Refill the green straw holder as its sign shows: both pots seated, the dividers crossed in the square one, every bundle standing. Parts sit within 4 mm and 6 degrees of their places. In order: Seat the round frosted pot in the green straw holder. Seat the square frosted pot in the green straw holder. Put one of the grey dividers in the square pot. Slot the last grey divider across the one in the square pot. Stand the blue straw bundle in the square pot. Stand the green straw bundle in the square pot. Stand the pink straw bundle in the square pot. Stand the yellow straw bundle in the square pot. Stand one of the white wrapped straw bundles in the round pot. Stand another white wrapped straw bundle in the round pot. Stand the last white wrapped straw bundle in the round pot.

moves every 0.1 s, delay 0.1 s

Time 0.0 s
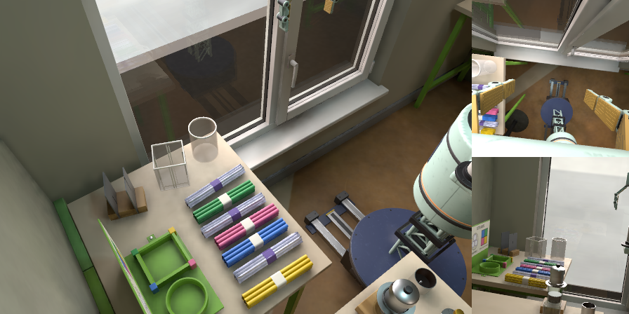C552 R556664521500600500583500555176e620495468

hold
B501500503
B503500511
B506500523
B509500536
B512500547
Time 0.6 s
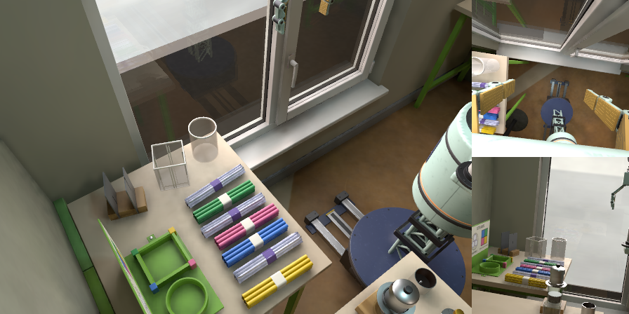C552 R550664516500600500581500559176e618495467

B515499556
B517498564
B519498572
B520497577
B521495581
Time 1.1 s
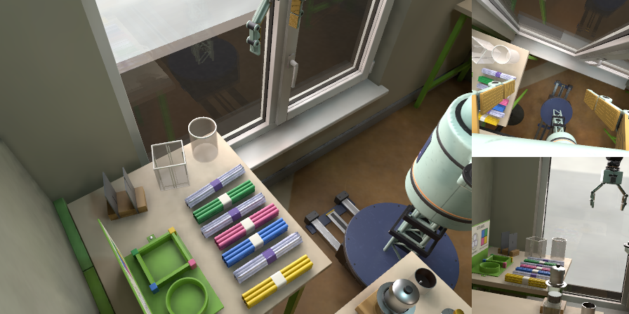C552 R526664491500600500566499575176e603495458

B521494583
B521493583
B520492580
B519491577
B517491571
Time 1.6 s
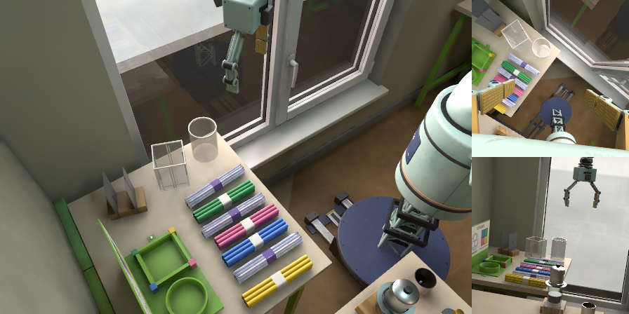C552 R505664452501600501541499591176e588496442

B514491564
B511492555
B509493546
B507494535
B504496523
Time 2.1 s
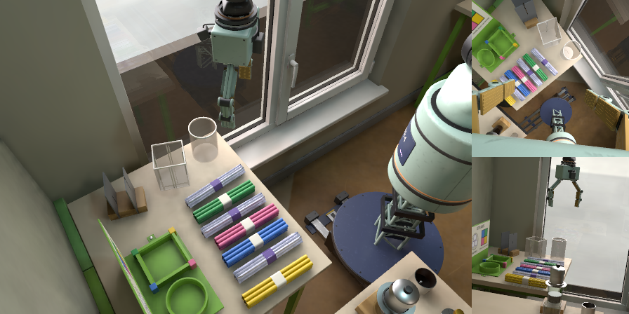C552 R499664424500600501522499598176e582496430

B502498510
hold
hold
hold
hold
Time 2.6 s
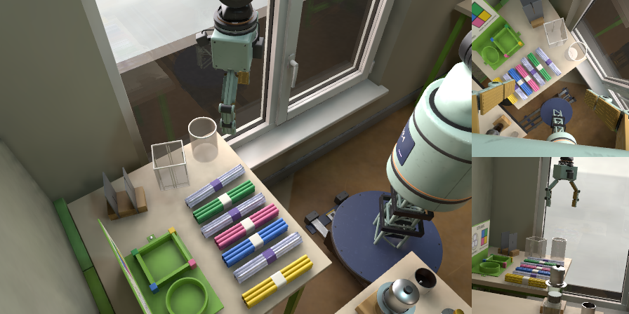C552 R499664420500600500519500598176e582495428

R494493508500497500497
R486487518500493500491
R476489530500489500500
R469496538500487500494
R464501543500486500500
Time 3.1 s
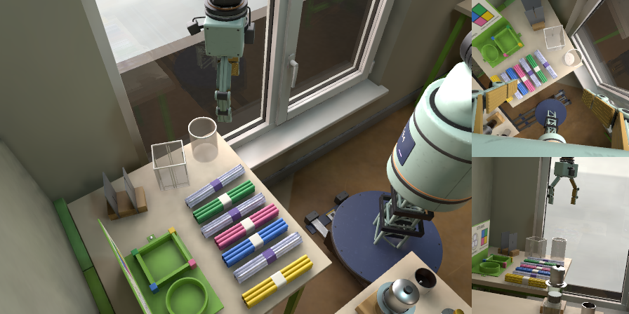C552 R492660429500600500508500600164e581496432

R465502544501486500494
R466509542501486501500
R468519540501487501494
R473531535501486501500
R478541528502486502494
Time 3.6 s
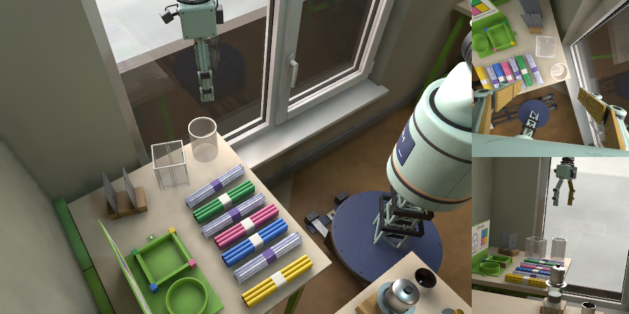C552 R475665450502600499483502598150e567505443

R485549518502486502500
R490553511502487502494
R495555505501486502500
R499555502501486502495
R501553500501487502500
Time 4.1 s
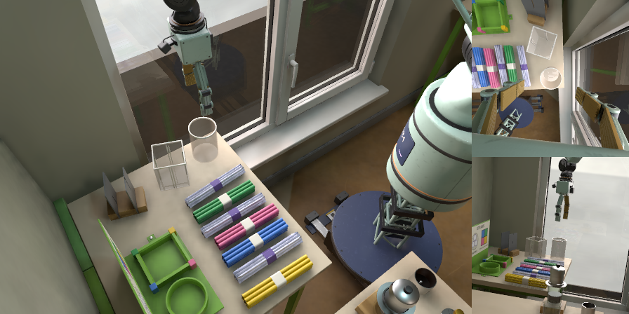C552 R469691458502600499458502591136e550519449

R500550499501488502500
R500538499501491502500
R500526500500494501500
R501512499500497501500
R500504500500499501497
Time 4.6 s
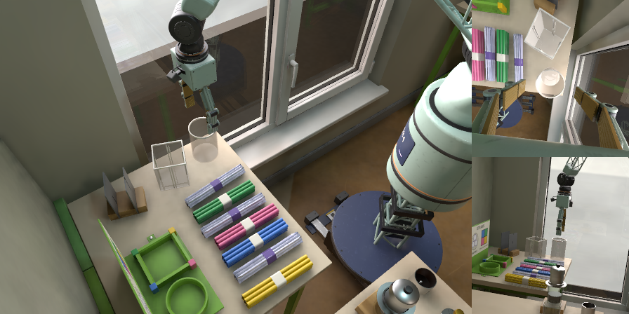C552 R469711458501600500443501583134e539531450

R501500499
R500500500
hold
hold
R500510500500500500491
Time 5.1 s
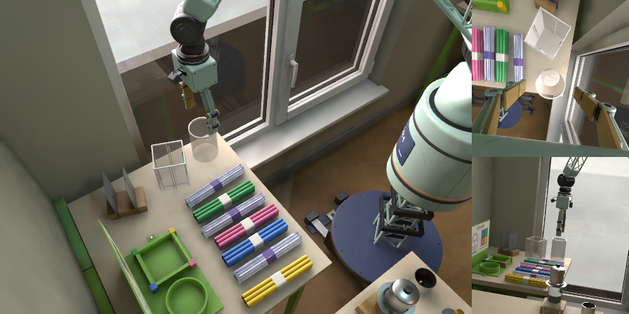C552 R469711458500600500443500582131e539531450

R500522500500500500483
R500531501
R500530501500500500496
R500526500
R500520500
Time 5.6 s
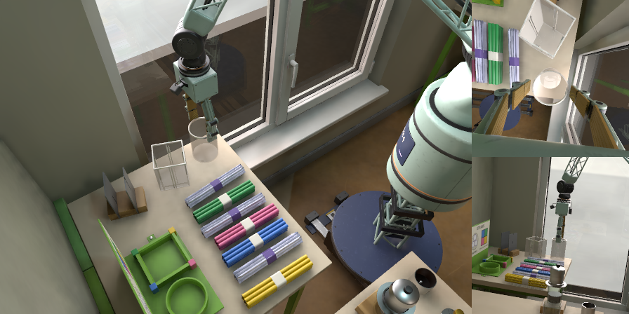C552 R469723458501600500443500582110e533538451

R500510500
R500503500
hold
R500500500500500500479
hold
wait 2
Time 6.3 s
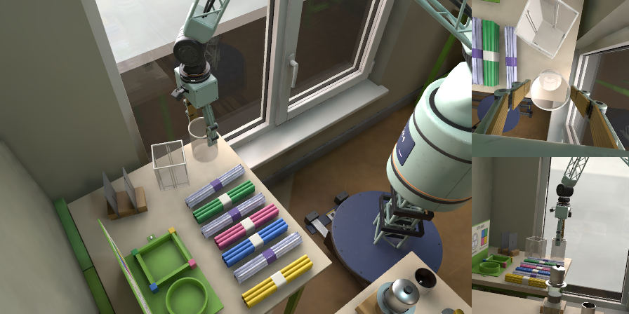C552 R469727458500600500443500582110e530542451

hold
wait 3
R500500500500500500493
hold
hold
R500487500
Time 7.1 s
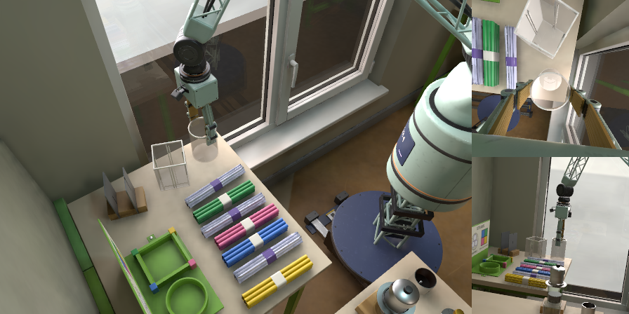C552 R469727458500600500443500582095e530542451

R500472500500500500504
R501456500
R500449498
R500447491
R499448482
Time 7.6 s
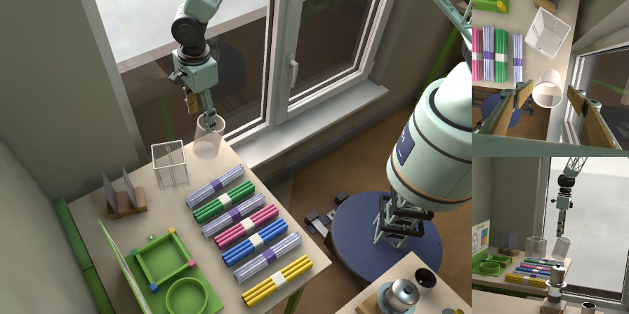C552 R469709457499600500443500582095e539531450

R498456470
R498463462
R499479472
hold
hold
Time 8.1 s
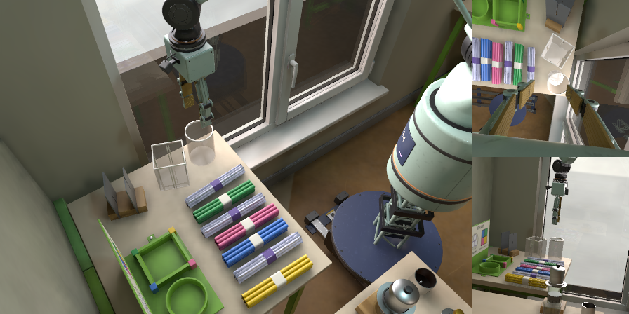C552 R469690444500600501443499582089e549519441

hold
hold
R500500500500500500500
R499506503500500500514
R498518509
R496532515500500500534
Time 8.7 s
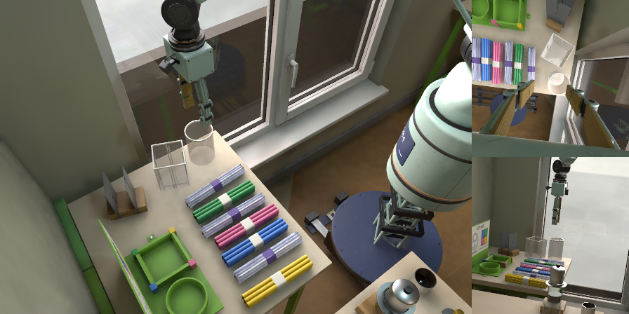C552 R469691444500600500443500582089e548520441

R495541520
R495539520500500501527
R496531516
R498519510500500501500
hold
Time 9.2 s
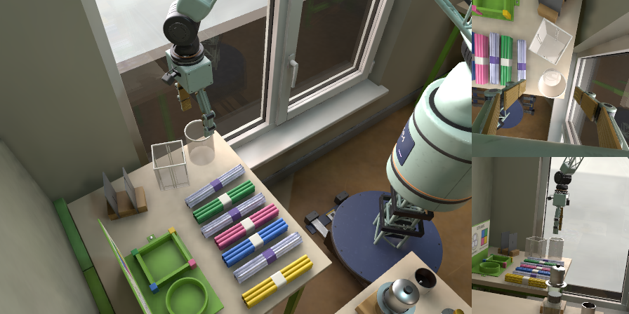C552 R466709453501600500443501582131e538532447

hold
hold
hold
R500511500500500500490
R500522500500500500483
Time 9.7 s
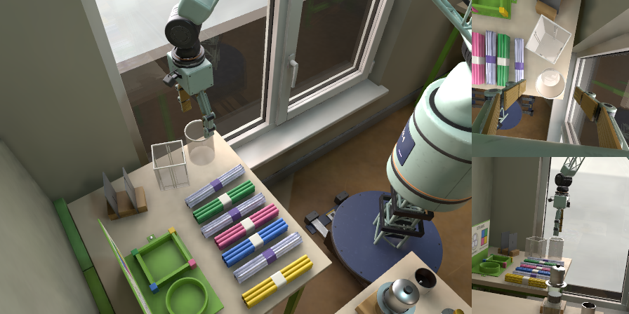C552 R466711454500600500443500582131e538532448

R500531500
R500531500500500501492
R500526500
R500520500
R500511500
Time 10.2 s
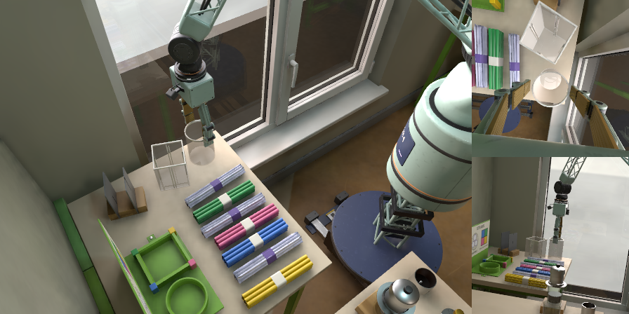C552 R466724454500600500443500582111e531541448

hold
R500500500
R501499500500500500479
hold
R500500500
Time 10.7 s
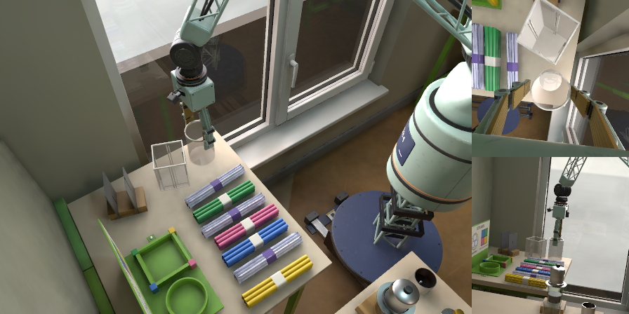C552 R466727454500600500443500582111e530543449

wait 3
R500500500500500500492
hold
hold
R500486500
R500471500
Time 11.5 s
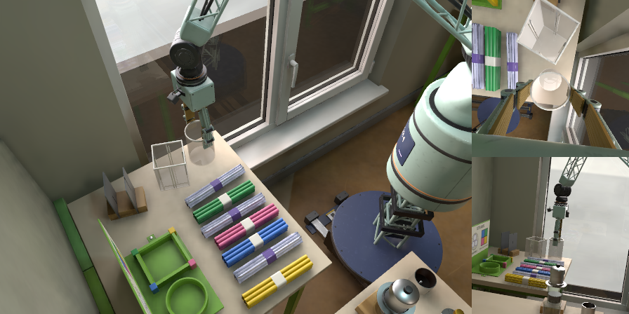C552 R466727454500600500443500582095e530543449

R500454500
R500447500
R500442500
R500440499
R500442496
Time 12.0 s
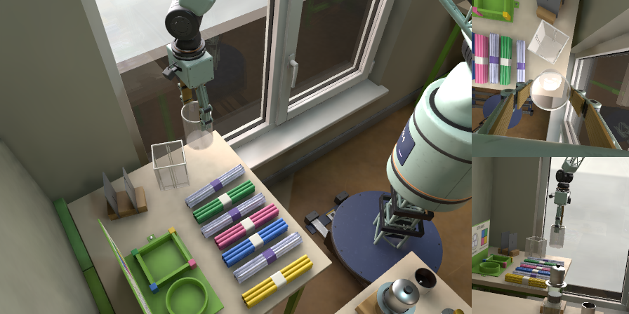C552 R466702454499600500443499582095e541528447

R500444490
R499448478
R499455467
R499464456
R499470450
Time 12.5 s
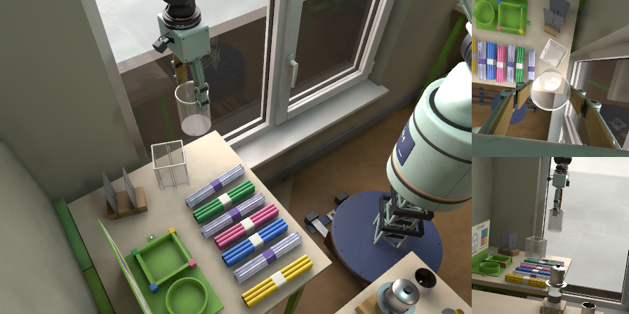C552 R466675444499600500443499582095e555514442

R499478445
R500484443
R499489442
R499491442
R499494442
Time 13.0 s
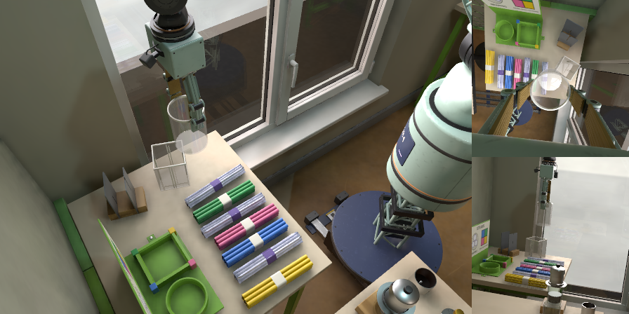C552 R466666415500600501443499582095e560510427

R500496441
R500498441
R500499441
R499500441
R499500442
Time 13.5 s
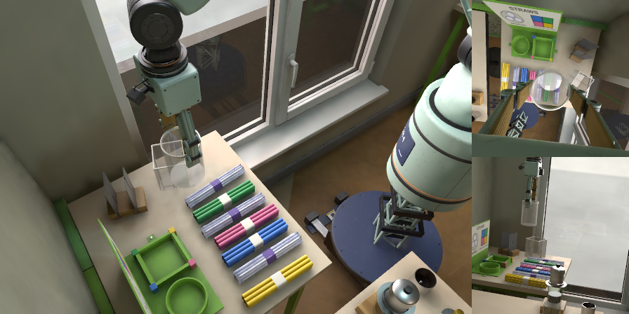C552 R466664385500600501443499582095e560512411

R499500442
R499501442
R499501442
R499502442
R500507443
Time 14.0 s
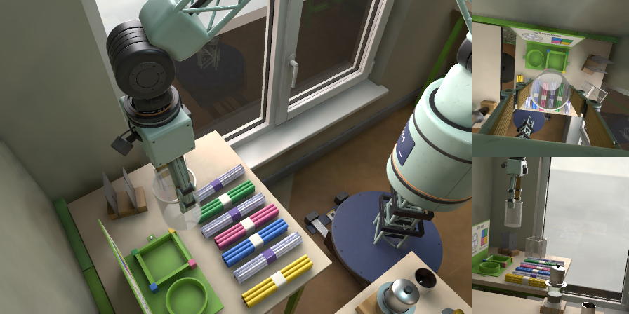C552 R465664355500600501443499582095e559518395

R500513444
R499524449
R499534455
R499546466
R500553477
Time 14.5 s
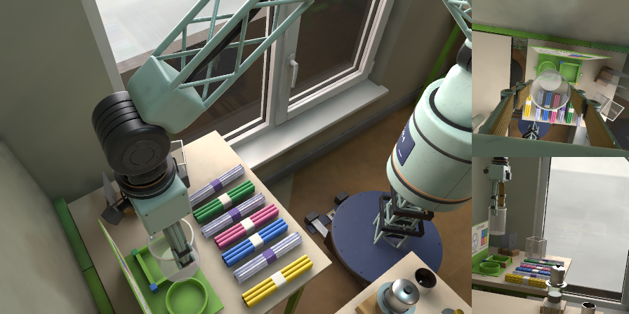C552 R465675329501600501443499582095e555529378

R499557488
R499557495
R500556500
R500553501
R500541502
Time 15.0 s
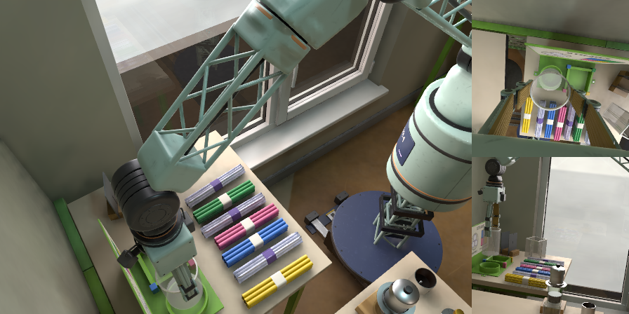C552 R465704324500600500443500582095e546544370

R499528501
R500513501
R500504501
hold
hold
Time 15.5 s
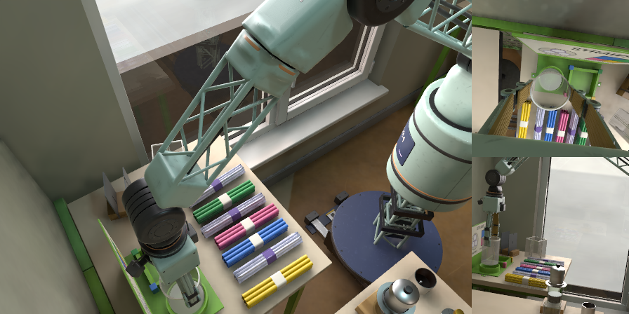C552 R465714324500600500443500582095e542551368

R499506500
R499512501
R499516501
R500514501
R500514500
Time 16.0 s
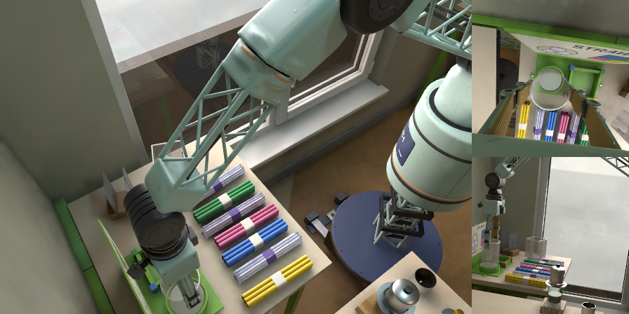C552 R465719324500600500443500582095e540554367

R500516500
R500515500
R500512500
hold
hold
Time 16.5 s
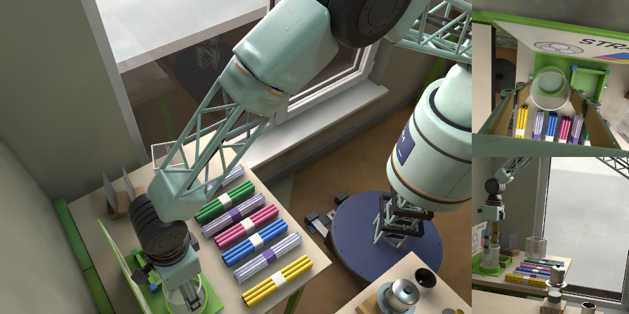C552 R465726324500600500443500582095e538558366

hold
R501502500500500500513
hold
hold
hold
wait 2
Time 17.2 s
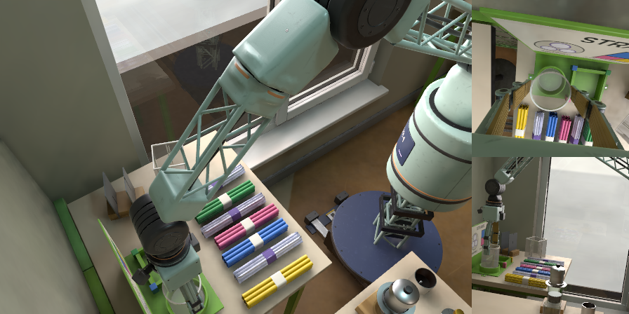C552 R465726324500600500443500582108e538558366

R499493500
R500482500
R500470502
R499466504500501500500
R496470516500502500504
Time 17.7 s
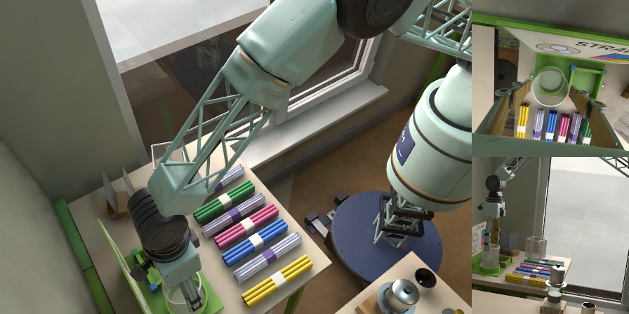C552 R465720325499600500443500582108e540554367

R492482535500504499500
R489492550500505499507
R488499556500506499500
R489500555501506499503
R489499555501506500500
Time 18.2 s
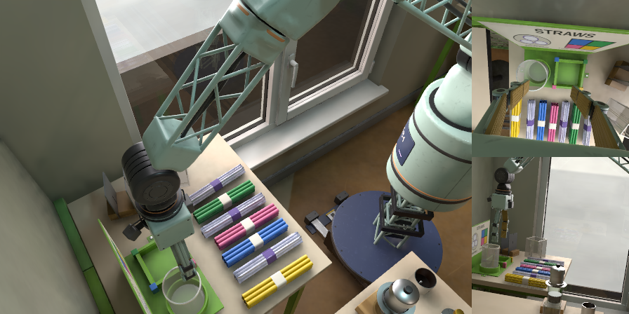C552 R461711343499600499449501586115e539546380

R488500555501506500503
R488500556501505500500
R488501555501505500503
R489500554501506500500
R489499555502506500503
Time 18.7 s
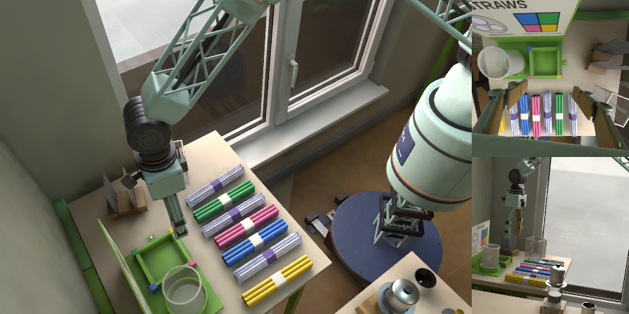C552 R455711371500600499458501591124e535543397

R488500555502506500500
R488500555501505500503
R488500556501505500500
R489500555501506500503
R489501554502506500500
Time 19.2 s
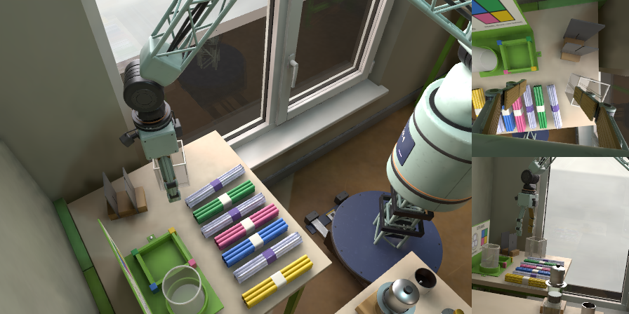C552 R449711400500600499467501594130e531542414

R489502553502506500503
R489503551501505500500
R491505543501504500500
R494507531501503501500
R496507516502502501500
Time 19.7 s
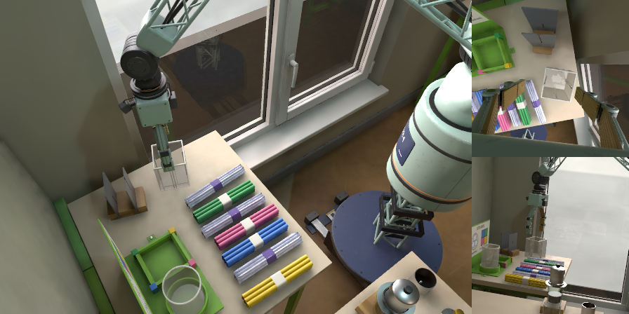C552 R444712426501600499476501597136e528545431

hold
hold
hold
hold
R500511500500500500491
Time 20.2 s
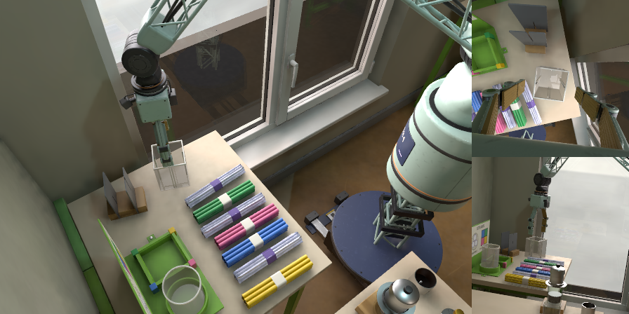C552 R443714430500600500478500598136e527546432

R501522501500500500484
R500531501
R500531500500500500480
R500526500
R501520500
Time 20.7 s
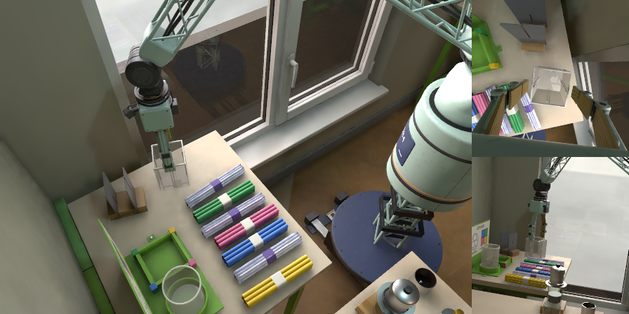C552 R443724430500600500478500598116e522553432

R500510500
hold
hold
R501500500500500500480
hold
